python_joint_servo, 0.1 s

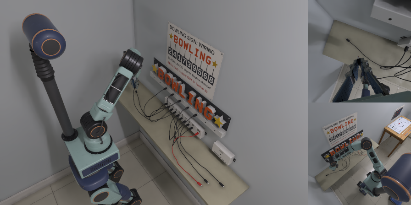R joints 2 39 55 102 -44 50 35, 453 333 185, 15 11 -98, 60 -80 0, 11. Torso joints 376. Base. Camera -145 -784 1205, 41 60 -68, 83 -56 1
arm.servo_j([0.033, 0.682, 0.961, 1.783, -0.768, 0.874, 0.606])
arm.gripper.move(0.011)
torso.move(0.376)
base.move(0.000, 0.000, 0.000)

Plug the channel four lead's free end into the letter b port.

arm.servo_j([0.096, 0.612, 0.948, 1.745, -0.695, 0.947, 0.742])
arm.gripper.move(0.000)
torso.move(0.375)
